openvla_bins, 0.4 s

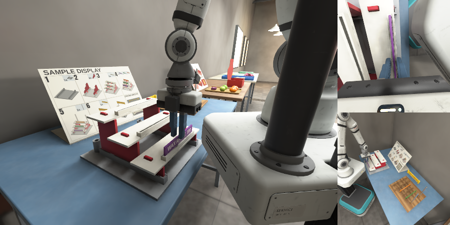R 26 58 434, -1 94 33, 85 18 -49, 14. Base. Camera 1100, 1 -95 -32

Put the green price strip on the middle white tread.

138 89 179 128 128 128 55 128 128 128
